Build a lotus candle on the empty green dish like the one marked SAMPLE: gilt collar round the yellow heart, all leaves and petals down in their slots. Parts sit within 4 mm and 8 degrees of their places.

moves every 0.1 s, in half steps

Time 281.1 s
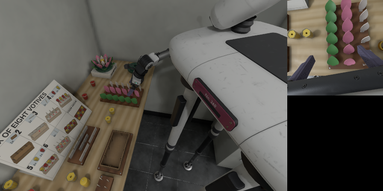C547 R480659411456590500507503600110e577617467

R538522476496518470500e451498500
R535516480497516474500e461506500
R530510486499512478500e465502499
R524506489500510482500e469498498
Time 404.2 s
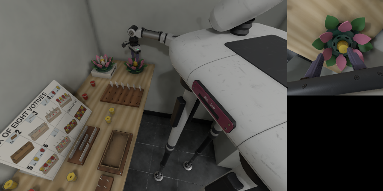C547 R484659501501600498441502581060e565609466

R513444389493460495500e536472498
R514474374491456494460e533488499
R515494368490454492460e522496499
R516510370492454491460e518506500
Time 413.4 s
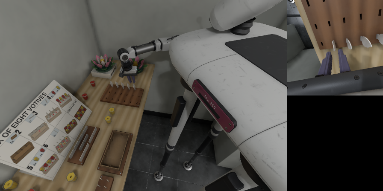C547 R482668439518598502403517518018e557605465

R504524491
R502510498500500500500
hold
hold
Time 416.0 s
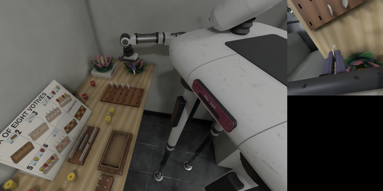C547 R483657467516599497413516547006e563601465

R495456622503564504500e489486496
R496464626505566503500e477492497
R494474628507564503500e462496496
R495488630506560501500e449502492
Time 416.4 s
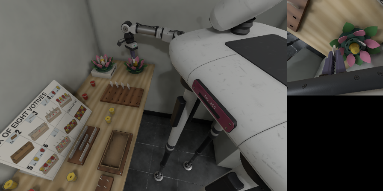C547 R482650494513599492443514581006e559599464

R494506628504554501500e434510489
R494534616504540501500
R494560597504526501500
R497574564
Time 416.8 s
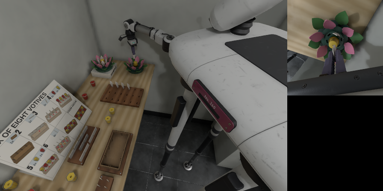C547 R481656514510599490465513593006e544604462

R499574535
R497560515502500500500
R497542505
R498520500
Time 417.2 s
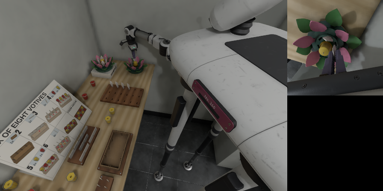C547 R480669519510599491467512594006e539611461

hold
R502500500
hold
R500502500
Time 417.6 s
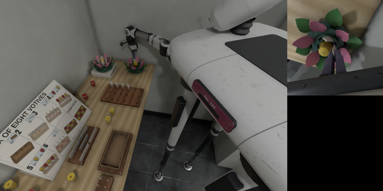C547 R481669519510599491467512594006e540612462

R498504500
R498508502500500498500
R500510502
R500510500
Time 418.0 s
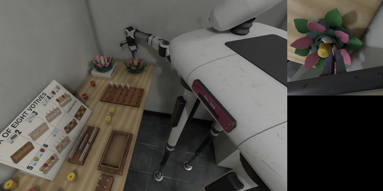C547 R480671519511599491467513593006e538613461

R500510500
R500512500
R500512500
R500512500
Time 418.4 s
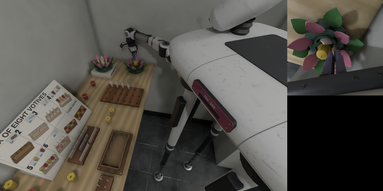C547 R481673519511599491467512593006e538614461

R500512500
R500512500
R500512500
R500510500
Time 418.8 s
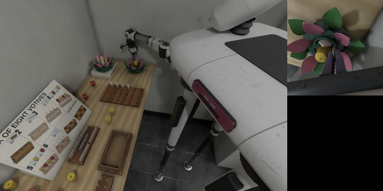C547 R480676519511599491467512593006e539615461

hold
hold
hold
R500500500500500500511
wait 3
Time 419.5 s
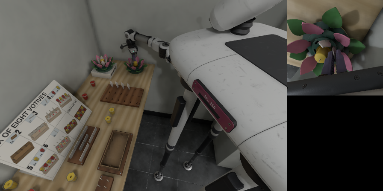C547 R480676519511599491467512593015e539615461

hold
hold
R500490502
R496472503
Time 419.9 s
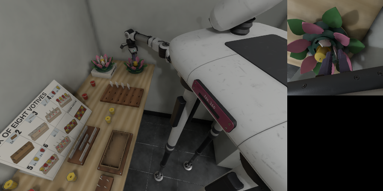C547 R481675520511599491467513593017e538615461

R492444500500496500500
R488416492498492502500e488454490
R485412468498484502500e515446501
R484426436496474503500e550452512
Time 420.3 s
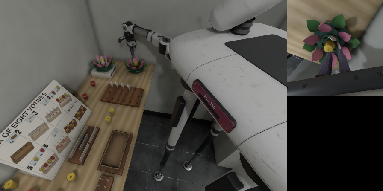C547 R478659515510599491459513590017e538607460

R483450408495466503500e565466517
R482470387495460503500e566476515
R481490373493454504500e557486510
R484506366491448504500e543498509
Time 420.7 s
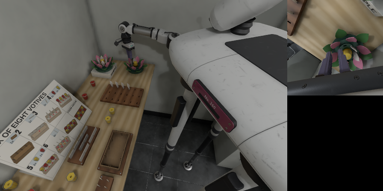C547 R474653491510599490433514573017e551601463

R486516366491446504500e530508508
R486524368490446502500e518518506
R488532368488448502500e505520505
R489540369490452500500e490524502
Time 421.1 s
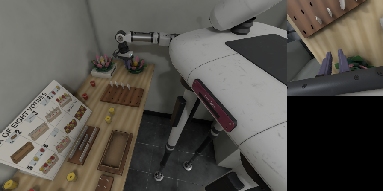C547 R472658464512599489411516542017e555603464

R490548375492458500500e486528501
R493554389492464500500e484534501
R498554413494474499500e486530501
R501548447496486499500e488526501
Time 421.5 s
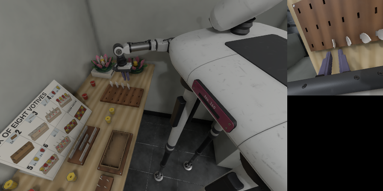C547 R471668443515598488404517520017e552609465

R503536475498492500500e496518501
R502520491
R502506498498500500500
hold
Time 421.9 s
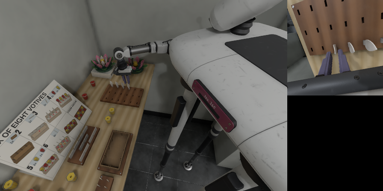C547 R472672441515598487403518518017e551612465

hold
R502510500
R502522498
R504528497
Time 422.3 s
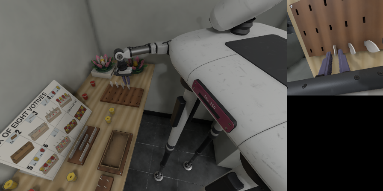C547 R472674441515598487403518518017e552613465

R504528497
R504524497
R504518497500500500483
R502510500
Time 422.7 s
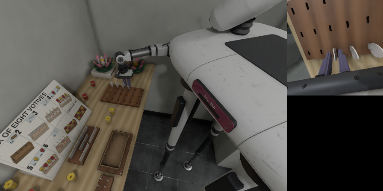C547 R473679440515598487403518518017e552616465

hold
hold
hold
hold
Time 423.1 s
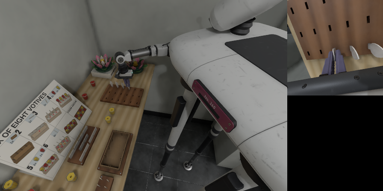C547 R473679440515598487403518518006e552616465

R500496500
R500484500
R500468500e502480500
R501448504e504470499
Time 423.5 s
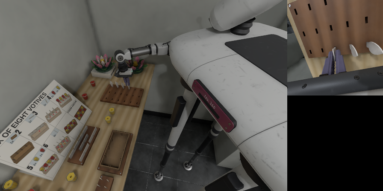C547 R473675440515598487403517518006e552614465

R502430512500504500500e506464499
R507416533500516500500e520458500
R514410558500534500500e531454500
R519416582500560502500e545458501
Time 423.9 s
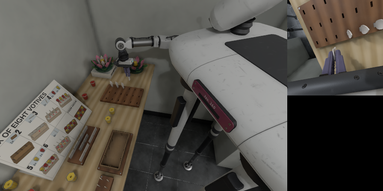C547 R475657449512598485408517534006e556606465

R520426596501582504500e549460500
R522440604503598504500e553466499
R523454608502606502500e546468496
R521468610504608501500e542476495
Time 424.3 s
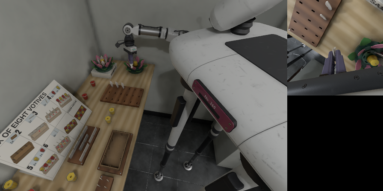C547 R479646471499598482453516587006e566598465

R522478612504608501500e536478495
R524490615504606501500e528484496
R525500619504606501500e520490498
R528520621504600499500e508502500
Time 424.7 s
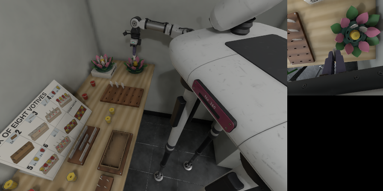C547 R484645496488599489527514595006e572595464

R527540619504590499500e498512502
R523564601504564499500e493526506
R518580578502538500500
R510584549502518500500
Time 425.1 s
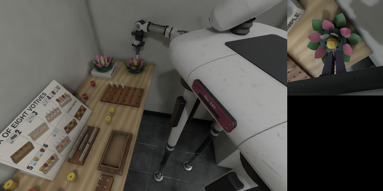C547 R488658515486599496564513576006e571600465

R506578527
R502558512
R501538504
R500518498
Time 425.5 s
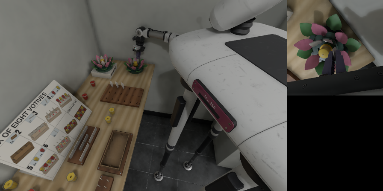C547 R489669518486599497565512575006e570608466

R500506498
hold
hold
R500502500e496494501
R500506500498500500500
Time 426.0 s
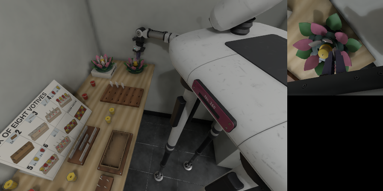C547 R489670517486599496564512576006e570608466

R500508498
R500510498
R500510500
R500512500
